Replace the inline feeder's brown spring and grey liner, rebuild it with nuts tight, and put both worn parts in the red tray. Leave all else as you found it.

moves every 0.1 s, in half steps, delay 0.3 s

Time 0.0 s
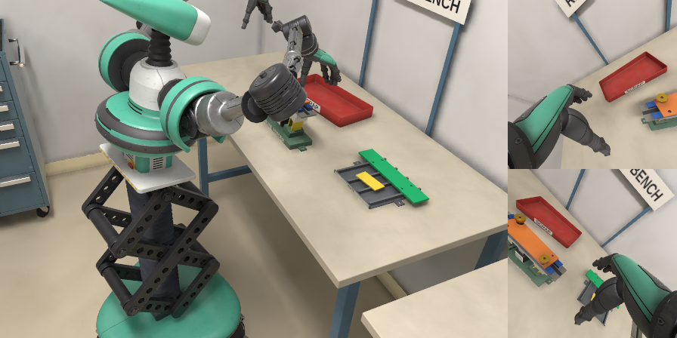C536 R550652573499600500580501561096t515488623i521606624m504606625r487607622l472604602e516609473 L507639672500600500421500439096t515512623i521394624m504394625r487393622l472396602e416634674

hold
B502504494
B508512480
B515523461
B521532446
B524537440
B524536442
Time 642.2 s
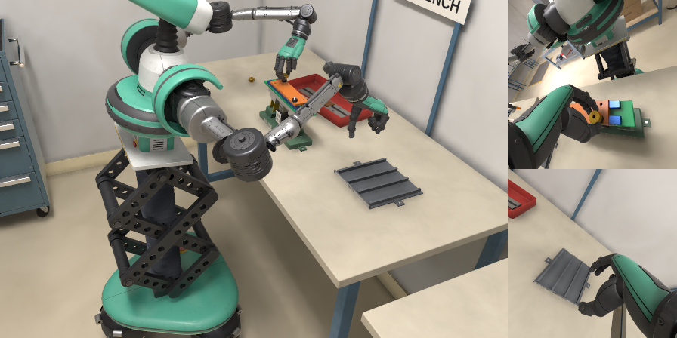C536 R582668534500600500591500541065t515506625i524586626m506587625r490540566l479539559e501646468 L532676641500600501558500581021t514473624i524437625m506438625r490457556l478458551e471637678

L498498501499390498500t501502500i500497500m500498500e412486562
L498500501499390498500t500503500i500496500m500497500
L498500501499392498500t500501500m500497499e416472539
Re500500500 L500500500499392498500
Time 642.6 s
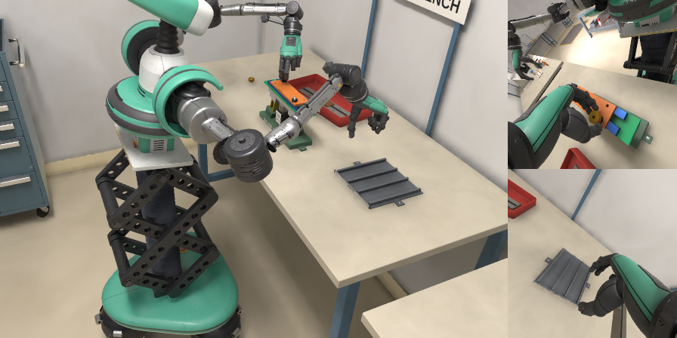C536 R582668534500600500591500541065t515506625i524586626m506587625r490540566l479539559e501647468 L532676642499600500501500600025t515475624i524434625m506435625r490457556l478458551e461636688

L499498498499394498500m500499500e440452511
L497504499499398498500i500499500m500498501r500502504l500500503e456442497
L501494502499404498500m500498501r500501504l500501503
L500496500499404498500i500499500m500498500r500501505l501502506e491436476
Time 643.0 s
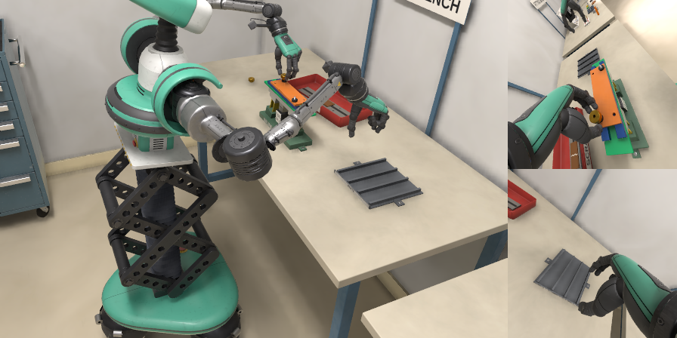C536 R582668534500600500591500541065t515506625i524586626m506587625r490540566l479539559e501645468 L532675642499600500431499573030t515477624i524431625m506432624r490457556l478458551e444630697

L498498501499402498500i500499500
L500498500502398499500t500501500l500500503
L501500502500394500500r500500502l500500502e547440442
L503500501500392500500l500500502
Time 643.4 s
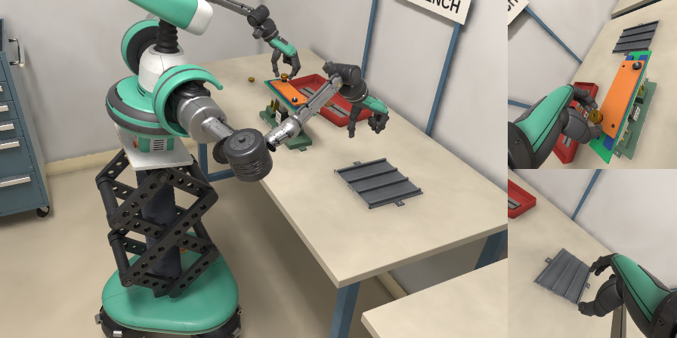C536 R582668534500600500591500541065t515506625i524586626m506587625r490540566l479539559e501646468 L532675642500600499401500512032t515477624i524430625m506430625r490458561l479460556e438619694

L502498499502390499500r500500502e569452421
L499500498503390501500r500500502
L499498498501390502500e571480416
L499500498500390500500r500501501
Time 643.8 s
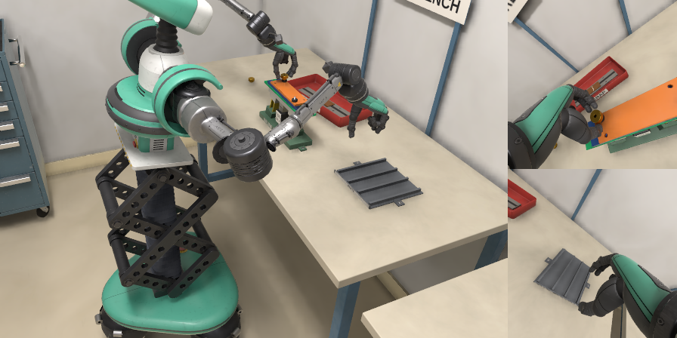C536 R582668534500600500591500541065t515506625i524586626m506587625r490540566l479539559e501646468 L532675642501600499419500442033t515477624i524429625m506430625r490458564l478460559e446607684

L499500498501390502500r500501501
L499500496501402502500e557514441
L498500494499424503500
L497500497500452500500
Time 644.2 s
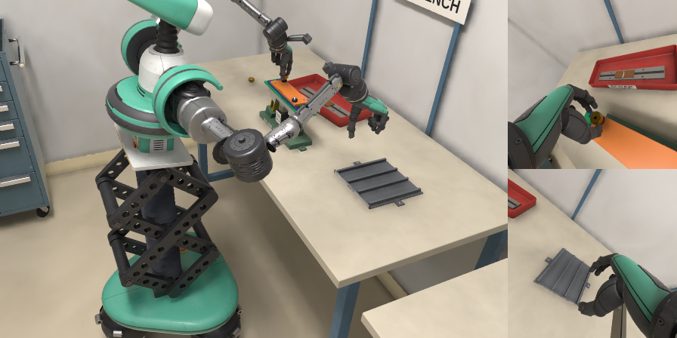C536 R582668534500600500591500541065t515506625i524586626m506587625r490540566l479539559e501646468 L532675642502600500483501401033t515477624i524429625m506430625r490459565l478460559e460603668

L497502499500478500500
hold
hold
hold
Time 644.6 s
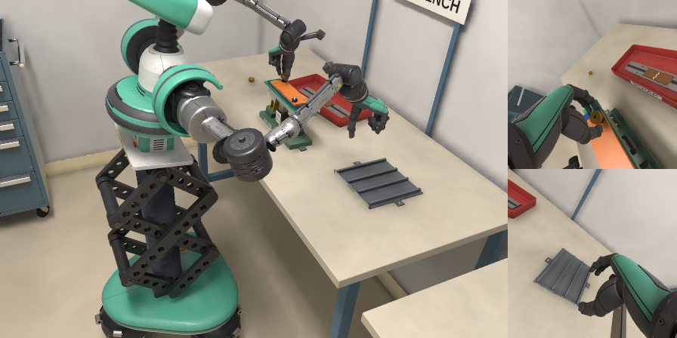C536 R582668534500600500591500541065t515506625i524586626m506587625r490540566l479539559e501646468 L532675642501600501530501405033t515477624i524429625m506430625r490460566l478460559e469605659

hold
hold
L500500500
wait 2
L500500500t500496500i500505500m500504500
L500500500499500503500
L500500500499502503500t500496500i500505500m500504500
L500500500498504501500t500496500i500505500m500504500
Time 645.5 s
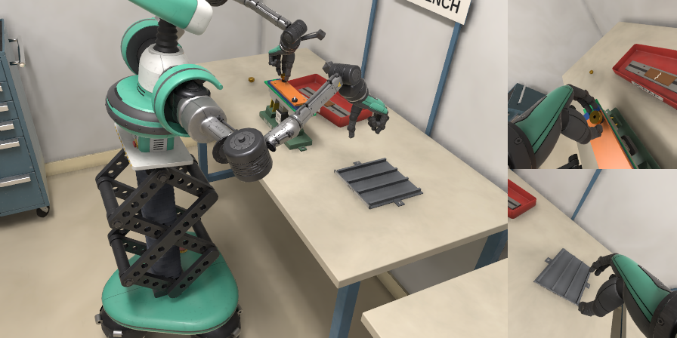C536 R582668534500600500591500541065t515506625i524586626m506587625r490540566l479539559e501646468 L532675642501600501531500405033t515477624i524430625m506430625r490460566l478460559e469606659

L500500500500508500500t500501500i500505500m500504500
L500500500500514500500i500503500m500504500
L500500500500524500500i499500500m500505500
L500500500500536500500t500499500i499502499m501500500
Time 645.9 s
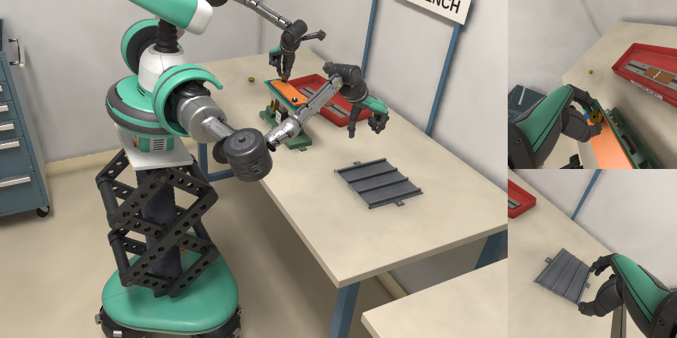C536 R582668534500600500591500541065t515506625i524586626m506587625r490540566l479539559e501646468 L532675642500600500529500404023t515474624i524436626m506435625r490460566l478460559e469606659

L500500500500564500500t500494499i499504499m500501499r500500499e466482530
L502500499500588500500t501489498i499507498m500503498r500500497l501500498
L499498498500602500500t500491498
L498498501500604500500t500491498r500500497l501500497e434500571
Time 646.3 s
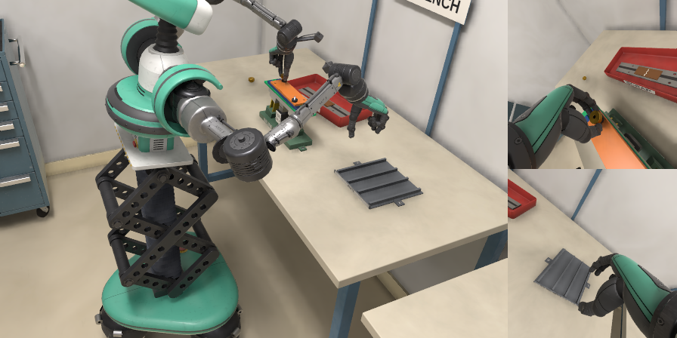C536 R582668534500600500591500541065t515506625i524586626m506587625r490540566l479539559e501646468 L532676642499600500508500400023t515475624i524436626m506437625r490460566l478460559e467605661

L498498501500604500500t500490498i499507498m500505498r500500497
L498500501500604500500t500489497i499508498l500500498e431524574
L497500499498604501500m500505498r500500497l500500498
L498500501498604501500l500500498
